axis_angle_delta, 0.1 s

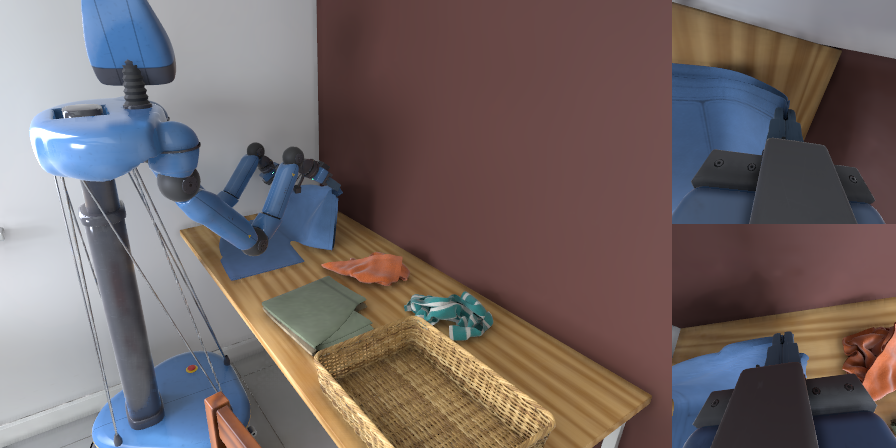R 669 -42 252, 78 7 -62, 9 -100 0, 4. L 617 354 129, 52 0 -85, 85 6 52, 4. Base. Camera -128 -1488 805, 44 80 -39, 87 -48 0

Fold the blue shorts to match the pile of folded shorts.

right position: -2.8 -0.2 1.1; rotation: 0.24 -0.97 0.00 1.1; gripper: 0.0
left position: -1.2 0.0 0.7; rotation: -0.03 -1.00 0.00 2.5; gripper: 0.1
base: 0.0 0.0 0.0
